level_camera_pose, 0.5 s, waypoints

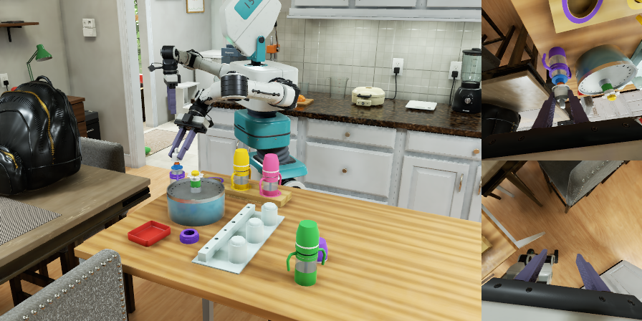R -319 488 2082, 0 100 0, -28 0 96, 74. L -241 553 1617, -38 70 -60, 84 0 -54, 31. Base. Camera 715, 0 33 94, 100 0 0
R420622770500600500472500596074 L440638654462570440584500446031 B500500500

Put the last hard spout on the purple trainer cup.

L439645654461570440584500445023
